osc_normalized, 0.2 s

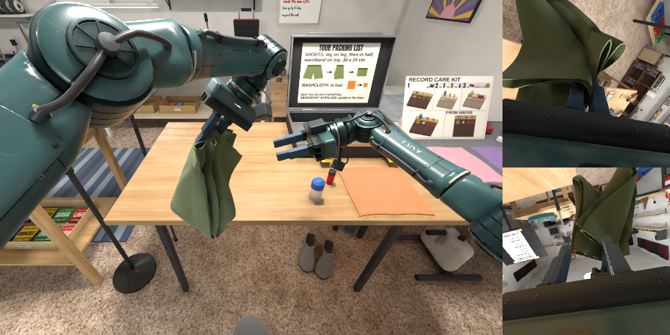R 571 -71 1049, -4 96 -28, -100 -4 2, 49. L 524 101 1101, -22 63 -74, -24 70 67, 8. Base. Head 0 38. Camera 116 0 1347, 79 0 -62, 0 -100 0

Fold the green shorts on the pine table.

[0.035, 0.093, -0.047, 0.095, -0.003, 0.085, 0.11, 0.000, 0.000, 0.000, 0.000, 0.000, 0.000, 0.93, 0.000, 0.000, 0.000, 0.000, 0.000]
